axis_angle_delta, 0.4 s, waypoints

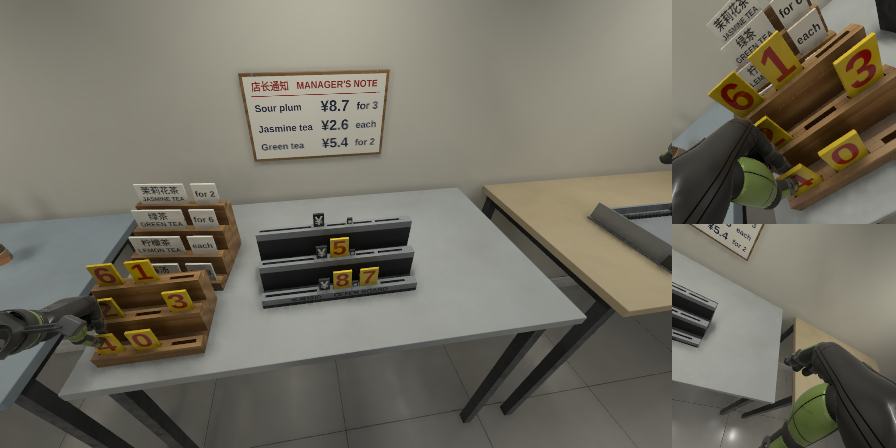R 411 -336 474, 0 0 -100, 100 0 0, 96, tips 15 -12 123, 21 106 124, 4 106 125, -13 107 122, -28 104 102. L 338 529 88, 6 1 -100, -95 -30 -6, 0, tips 15 -36 125, 17 -53 126, 7 -44 74, -10 -40 66, -22 -39 59. Base. Head 9 37. Camera 106 13 605, 79 12 -61, 15 -99 0

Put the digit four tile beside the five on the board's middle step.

right position: 0.0 0.0 0.0; rotation: 0.87 0.49 -0.08 0.1
left position: 0.0 0.0 0.6; rotation: 0.35 -0.94 -0.02 0.3; gripper: 0.0; thumb: 0.1 -0.8 -0.3; index: 0.1 0.6 -0.3; middle: 0.0 0.0 -0.5; ring: 0.0 0.0 -0.4; little: 0.1 -0.1 -0.3
base: 0.0 0.0 0.0
